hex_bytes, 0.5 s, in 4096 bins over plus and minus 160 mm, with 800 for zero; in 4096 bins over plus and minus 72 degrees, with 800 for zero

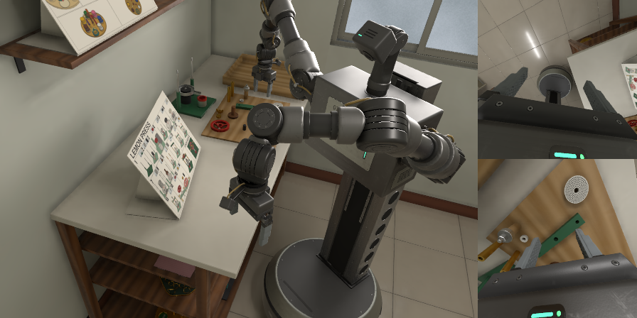R 160 903 1679, 0 100 0, 77 0 -64, 68. L 60 712 642, 0 100 0, -59 0 81, 110. Base. Camera 1001, 3 62 78, 100 -5 0

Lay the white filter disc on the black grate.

AE1A7F9D080080080060C800800800800800800000800800800
